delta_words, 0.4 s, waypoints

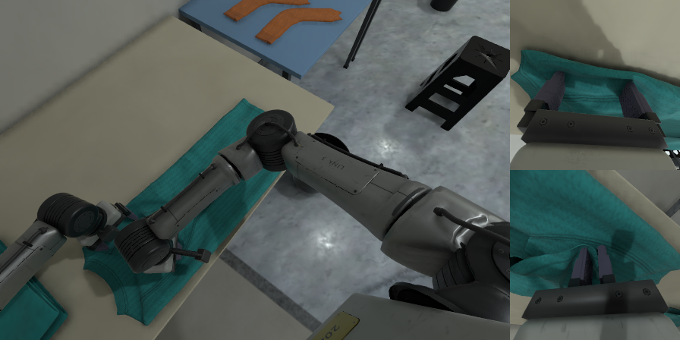R -209 625 45, 0 100 0, 4 0 -100, 14. L -374 636 105, 0 100 0, 61 0 79, 90. Base. Head -37 66. Camera 653, 0 92 40, 100 0 0

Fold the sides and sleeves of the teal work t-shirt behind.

R down 1 away 2 open 17 L down 3 tipaway 0 B500500500
